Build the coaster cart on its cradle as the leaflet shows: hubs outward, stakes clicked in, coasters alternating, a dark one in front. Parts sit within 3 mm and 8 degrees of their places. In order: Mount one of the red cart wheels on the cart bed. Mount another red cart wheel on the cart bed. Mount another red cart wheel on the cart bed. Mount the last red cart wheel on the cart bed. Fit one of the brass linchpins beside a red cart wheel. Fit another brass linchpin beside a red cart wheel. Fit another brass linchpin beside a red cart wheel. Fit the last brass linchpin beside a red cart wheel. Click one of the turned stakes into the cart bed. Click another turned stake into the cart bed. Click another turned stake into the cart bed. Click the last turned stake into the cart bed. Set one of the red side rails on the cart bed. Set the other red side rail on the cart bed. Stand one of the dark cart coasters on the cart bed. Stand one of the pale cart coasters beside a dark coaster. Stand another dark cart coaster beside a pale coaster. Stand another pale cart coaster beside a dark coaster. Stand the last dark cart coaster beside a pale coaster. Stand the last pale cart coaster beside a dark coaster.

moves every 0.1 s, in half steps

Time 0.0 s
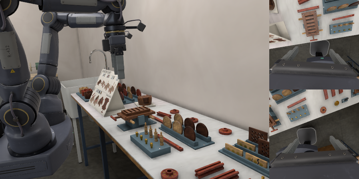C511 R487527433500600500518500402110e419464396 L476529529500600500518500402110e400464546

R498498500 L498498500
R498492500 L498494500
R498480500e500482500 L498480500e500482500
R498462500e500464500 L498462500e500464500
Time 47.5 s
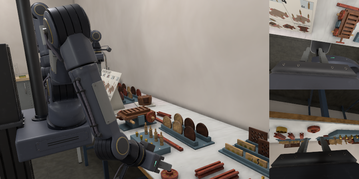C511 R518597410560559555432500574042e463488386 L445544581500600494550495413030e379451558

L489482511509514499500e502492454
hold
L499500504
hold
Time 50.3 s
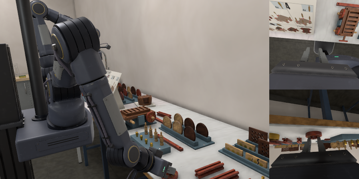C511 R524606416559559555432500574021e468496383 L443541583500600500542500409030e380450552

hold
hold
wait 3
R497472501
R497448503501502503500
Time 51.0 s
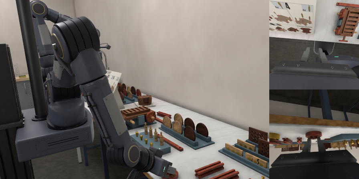C511 R524604416559559555432500574021e467495383 L443541583500600500542500409030e380450552

R489436511504510512500
R479440522508518524500 L497500501
R468448535510524530500
R461460545510524530500
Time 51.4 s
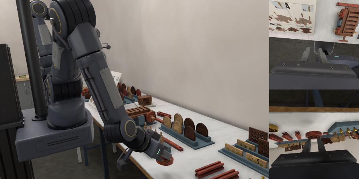C511 R522594419557563552439490579021e465480393 L443541583500600500542500409030e380450552

R457466552512524530500
R454468553511522532500
R455470551511522532500
R455468551510522531500
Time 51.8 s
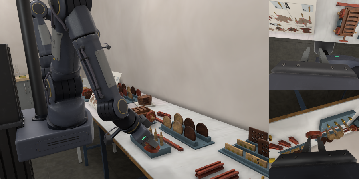C511 R512586430550572548461470587021e461468404 L443541583500600500542500409030e380450552

R456468550510522530500
R455468551512524530500
R456470554512524530500
R457472557510522531500
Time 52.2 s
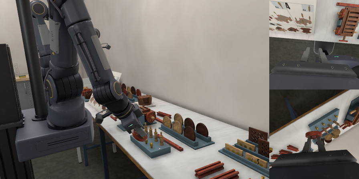C511 R503580441541579546484457589021e455459416 L443541583500600500542500409030e380450552

R462478561510522531500
R467484565512524530500
R475490567512524530500
R478496571511524532500
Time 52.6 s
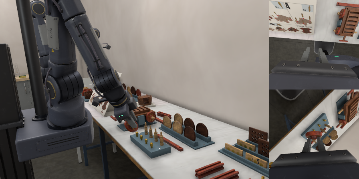C511 R496576454531583546508450586021e450455423 L443541584500600500542500409030e380450552

R486504572511524532500
R491510574512524530500
R497514571510524530500
R498516572510524530500
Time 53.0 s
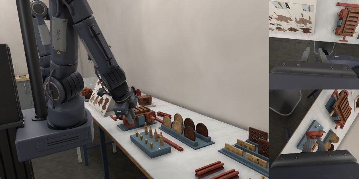C511 R494578469520586548533448579021e456457421 L443541583500600500542500409030e380450552

R500516573511524532500
R500518573511526532500
R499516570511524532500e572522531
R498518572512524530500e569520543
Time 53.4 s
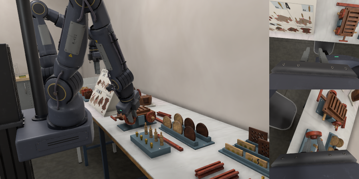C511 R494582483509585552556453568021e471462423 L443541583500600500542500409030e380450552

R500518573510524530500e567522549
R501520571510524531500e566526551
R502524567510524531500e566532551
R503532565512524530500e566540551
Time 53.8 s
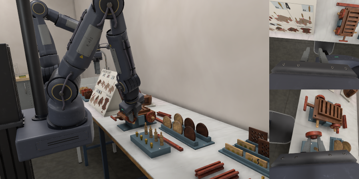C511 R495587498500582557576463553021e485467434 L443541584500600500542500409030e380449552

R505542555511522528500e568552536
R505548543509520522500e566562518
R507548526505512515500e559562503
R507544511e544554497
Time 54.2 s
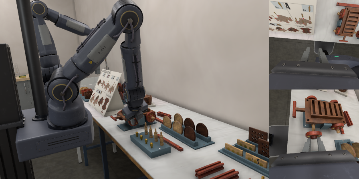C511 R496597508494578562588474541021e499479439 L443541584500600500542500409030e380450552

R503528503e525532497
Re509512499
hold
hold
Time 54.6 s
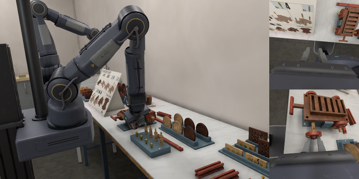C511 R497600508494578562588474541021e502483439 L443541584500600500542500409030e380450552

hold
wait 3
R499498497
hold
hold
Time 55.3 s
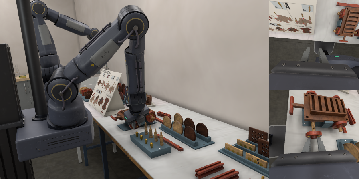C511 R497600508494578562588474541021e502483439 L443541584500600500542500409030e380450552

hold
R499498502
R499498504
R497498507
R495500509
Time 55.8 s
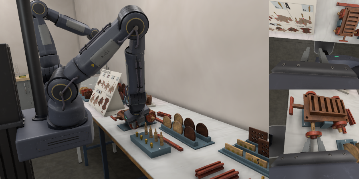C511 R497600509494578562588474541021e502483439 L443541584500600500542500409030e380450552

R491500512
R491500514
R488498519
R486498525
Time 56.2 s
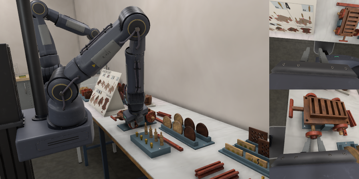C511 R496600512494578562588474541021e503484441 L443541584500600500542500409030e380450552

R485498529
R486500527
R488498519
R493498512
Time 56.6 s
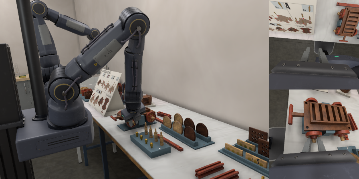C511 R493600517494578562588474541021e503483449 L443541584500600500542500409030e380450552

R495498507
hold
hold
hold
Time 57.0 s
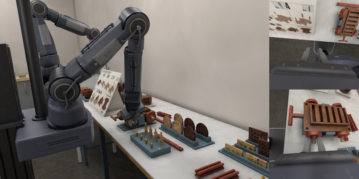C511 R493600518494578562588474541021e503483450 L443541584500600500542500409030e380450552

hold
hold
hold
R498500499500500500510
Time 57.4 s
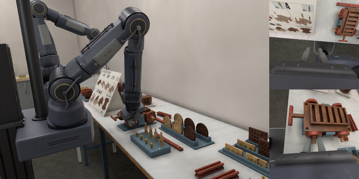C511 R493600518494578562588474541021e503483450 L443541584500600500542500409030e380450552

R498500499500500500509
hold
hold
hold
